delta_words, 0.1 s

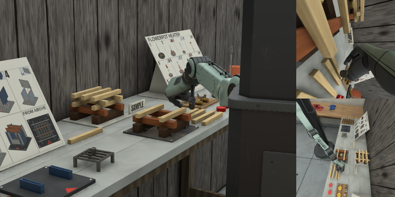R 140 444 1760, 37 71 60, -85 0 52, 13, tips 19 34 149, 20 79 150, 8 53 90, -13 48 80. Base. Camera 488, 0 23 97, 100 0 0

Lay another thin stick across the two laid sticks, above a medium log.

R down 13 tipaway 0 close 1t500499500i500500500m500500500r500500499 B500500500
